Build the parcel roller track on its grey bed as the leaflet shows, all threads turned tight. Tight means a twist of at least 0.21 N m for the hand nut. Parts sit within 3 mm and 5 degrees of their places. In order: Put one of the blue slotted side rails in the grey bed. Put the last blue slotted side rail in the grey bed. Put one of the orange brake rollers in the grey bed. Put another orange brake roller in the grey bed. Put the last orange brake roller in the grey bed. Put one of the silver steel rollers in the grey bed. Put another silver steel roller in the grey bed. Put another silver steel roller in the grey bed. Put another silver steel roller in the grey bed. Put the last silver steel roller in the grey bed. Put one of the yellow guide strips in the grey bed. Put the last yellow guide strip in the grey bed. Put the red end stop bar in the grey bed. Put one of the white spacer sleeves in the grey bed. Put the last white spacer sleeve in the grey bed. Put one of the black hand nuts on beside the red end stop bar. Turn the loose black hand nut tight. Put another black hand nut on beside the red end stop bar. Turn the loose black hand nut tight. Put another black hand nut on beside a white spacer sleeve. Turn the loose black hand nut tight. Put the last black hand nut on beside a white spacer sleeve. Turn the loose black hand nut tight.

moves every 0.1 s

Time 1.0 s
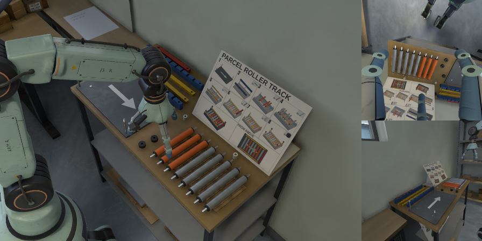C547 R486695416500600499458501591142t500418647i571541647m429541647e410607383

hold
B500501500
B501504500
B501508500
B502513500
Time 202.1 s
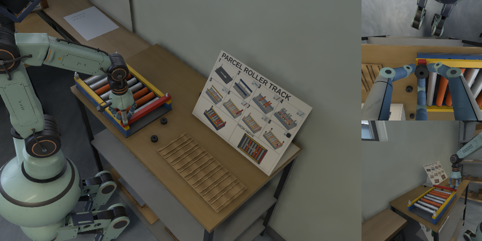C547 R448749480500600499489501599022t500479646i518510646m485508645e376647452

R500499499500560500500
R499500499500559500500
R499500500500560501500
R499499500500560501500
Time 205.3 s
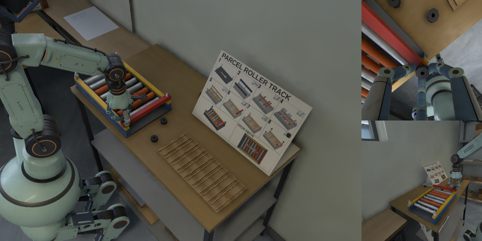C547 R447749479501600499458500409030t500477646i522513646m482510645e375647451

R500500499501440500500t500497500
R501500499501441500500t500498500m496502500
R501500499500440499500t500498500m496502501
R501500499500441499500m496502501
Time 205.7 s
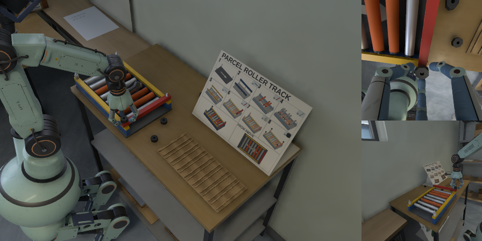C547 R447749479501600500544500410036t500474646i523514646m478512646e374647451

R501500499500440500500t500498501i501500500
R501500500500440500500m498501501
R501500500500441500500
R501500500500441500500
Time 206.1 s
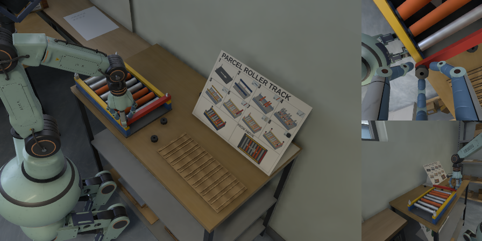C547 R448749479500600501598500479039t500472647i524514646m476514647e375647452

R502500501500440500500
R501500501500440499500
R500500501500440499500
R500500501500441500500
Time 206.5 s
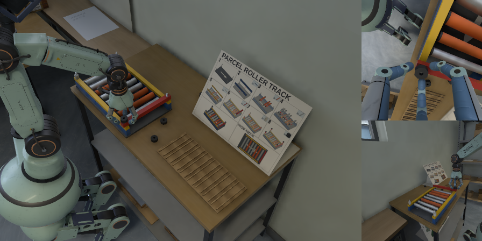C547 R448749479500600500578500563039t500472647i524514646m476514647e375647452

R501500501499440500500
R500500501500440500500
R499500501500440500500
R499500501500440500500
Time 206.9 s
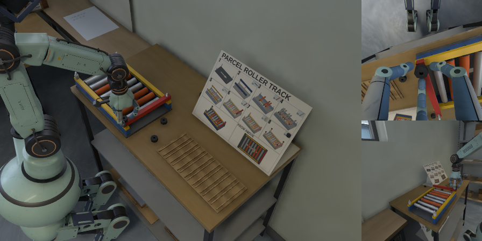C547 R448749480499600499498501600039t500472647i524514646m476514647e376647452

R499500501500441500500
R499500501500441500500
R499500501500441499500
R499500500500440499500
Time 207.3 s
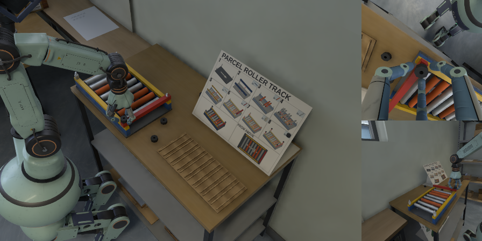C547 R448749480500600499422501562039t500472647i524514646m476514647e376647451

R499500500500441500500
R499500500500442500500
R499500500500449500500
R499500499500468500500
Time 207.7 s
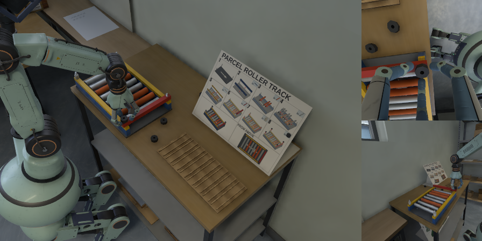C547 R447749480500600499401500488039t500472647i524514646m476514647e375647451

hold
R500500500500498500500
hold
hold
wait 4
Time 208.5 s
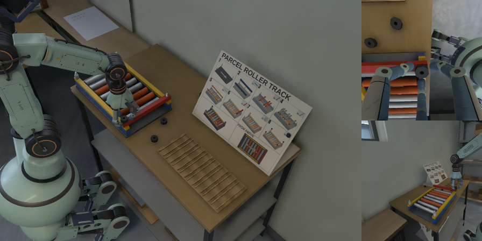C547 R447749480500600499401500483039t500472647i524514646m476514647e375647451

hold
R500501500500502500500t500512500i490495500m511494500
R500501500500508500500
R501500500500528500500t500506499i495498500m505498499
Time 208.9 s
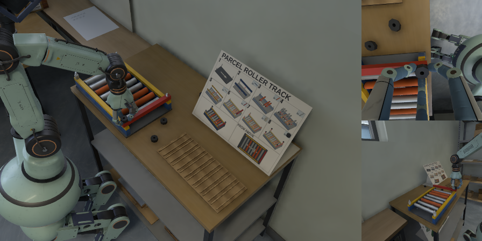C547 R447749480500600499400500494025t500479648i519511647m484509647e375647451

R501500501500549500500t500504497i495497497m504498497
R501500501500557500500t500509494i488493492m510494493
R501500500500559500500t500514492i481490489m515490490
R501499500500560500500t500514493i482491490m513491492
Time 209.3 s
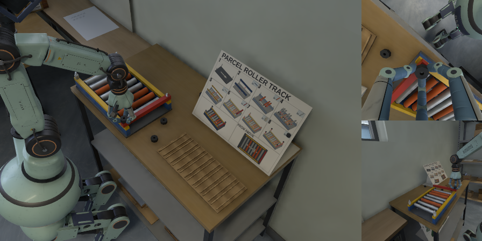C547 R448750480500600499430501571023t500479646i518510646m485509645e376647451

R501499500500560500500
R501499499500560500500
R500499499500560500500
R500499499500559500500
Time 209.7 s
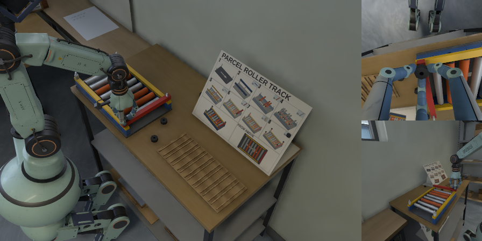C547 R448750479500600499512501599023t500479646i518510645m485508645e376647452

R500499499500560500500
R500499500500559500500
R499499500501560500500
R499499500501560500500
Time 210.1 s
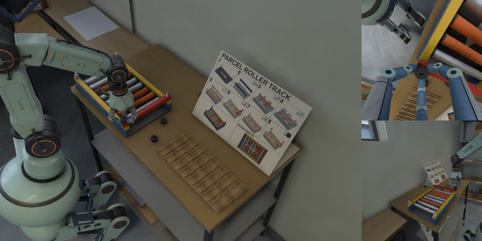C547 R448750479500600500585500553023t500480646i517511645m485508645e376647452

R499499500500560500500i485490491
R499499500500560500500
R499499500501559500500
R499499501501560500500
